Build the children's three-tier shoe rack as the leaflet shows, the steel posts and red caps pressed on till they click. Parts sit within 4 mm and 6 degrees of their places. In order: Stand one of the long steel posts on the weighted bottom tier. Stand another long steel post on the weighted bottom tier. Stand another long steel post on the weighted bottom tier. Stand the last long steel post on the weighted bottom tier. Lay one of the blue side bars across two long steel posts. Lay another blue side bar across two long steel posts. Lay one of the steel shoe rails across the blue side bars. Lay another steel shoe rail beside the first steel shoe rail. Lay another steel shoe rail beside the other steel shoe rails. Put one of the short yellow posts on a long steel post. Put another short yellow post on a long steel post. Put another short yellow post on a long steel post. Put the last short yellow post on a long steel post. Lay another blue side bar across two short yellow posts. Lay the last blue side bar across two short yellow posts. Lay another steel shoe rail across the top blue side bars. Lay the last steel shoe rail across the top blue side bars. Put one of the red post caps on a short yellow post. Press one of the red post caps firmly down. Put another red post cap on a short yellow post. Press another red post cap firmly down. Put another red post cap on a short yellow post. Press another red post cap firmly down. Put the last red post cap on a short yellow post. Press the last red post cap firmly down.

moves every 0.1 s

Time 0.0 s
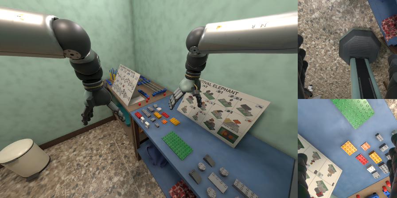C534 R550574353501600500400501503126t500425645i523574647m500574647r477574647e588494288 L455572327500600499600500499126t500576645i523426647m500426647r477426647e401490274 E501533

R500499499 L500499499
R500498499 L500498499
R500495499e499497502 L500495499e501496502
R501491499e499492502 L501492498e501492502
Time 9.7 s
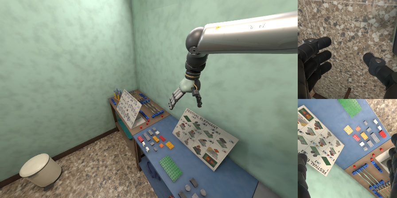C534 R550574354501600500400501503126t500425645i523574647m500574647r477574647e587494288 L420776168473591468578540548050t500534645i523467647m500467647r477467647e431640219 E501533

B505505499
B509508499
B513511499
B517514498
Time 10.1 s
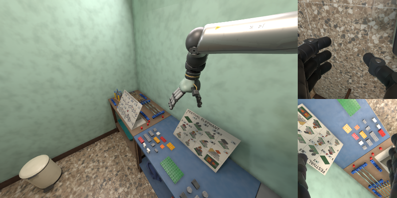C533 R550574354501600500400501503126t500425645i523574647m500574647r477574647e587494289 L420776169473591468578540548050t500534645i523467647m500467647r477467647e430640220 E501533

B520517498
B523520498
B526523497
B530526496
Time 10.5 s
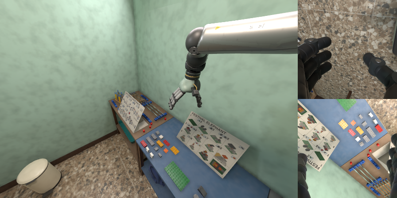C534 R550574354501600500400501503126t500425645i523574647m500574647r477574647e587494289 L420776169473591468578540548050t500534645i523467647m500467647r477467647e430640220 E501533

B533529496
B536531496
B539534496
B542536496
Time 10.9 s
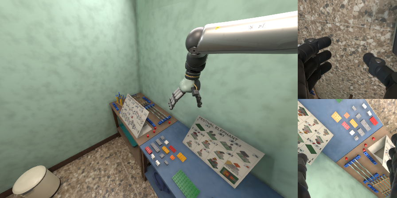C534 R550574354501600500400501503126t500425645i523574647m500574647r477574647e587494289 L420776169473591468578540548050t500534645i523467647m500467647r477467647e430640220 E501533

B543537495
B545539495
B548542495
B550543495
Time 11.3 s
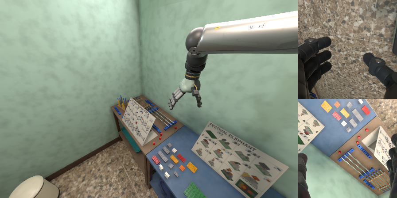C534 R550574354501600500400501503126t500425645i523574647m500574647r477574647e587494289 L420776169473591468578540548050t500534645i523467647m500467647r477467647e430640220 E501533

B552545494
B553546494
B554547494
B554547494
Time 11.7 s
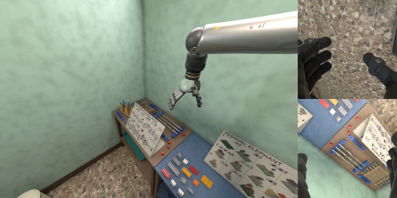C534 R550574354501600500400501503126t500425645i523574647m500574647r477574647e587494288 L420776168473591468578540548050t500534645i523467647m500467647r477467647e431640219 E501533

B555547494
B556548494
B556549494
B556548494
